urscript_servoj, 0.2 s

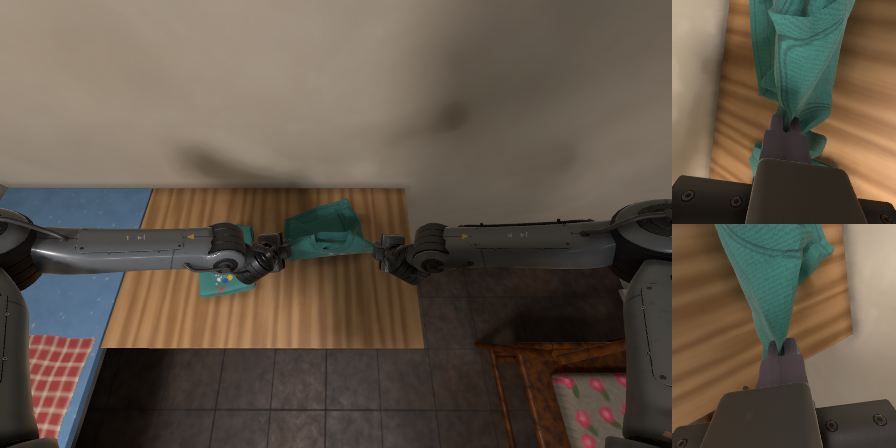R joints 84 34 -124 112 -35 -44 64, 473 -132 201, 51 11 -85, 86 -6 50, 3. L joints 85 39 -124 114 -34 -43 61, 474 152 209, 51 -11 -85, -86 -7 -50, 4. Torso joints 755. Base. Head 0 66. Camera 220 0 925, 41 0 -91, 0 -100 0
servoj([1.4700, 0.6021, -2.1721, 1.9468, -0.6166, -0.7608, 1.1214]) # right
rq_move(247) # right
servoj([1.4838, 0.6778, -2.1691, 1.9815, -0.5954, -0.7470, 1.0689]) # left
rq_move(245) # left
set_torso([0.755])
set_base([0.000, 0.000, 0.0000])
set_head([-0.0003, 1.1501])

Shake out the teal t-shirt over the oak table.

servoj([1.3752, 0.6153, -2.1889, 1.9724, -0.5147, -0.8920, 1.0404]) # right
rq_move(255) # right
servoj([1.3794, 0.6963, -2.1815, 2.0078, -0.4783, -0.8823, 0.9605]) # left
rq_move(255) # left
set_base([0.000, 0.000, -0.0002])
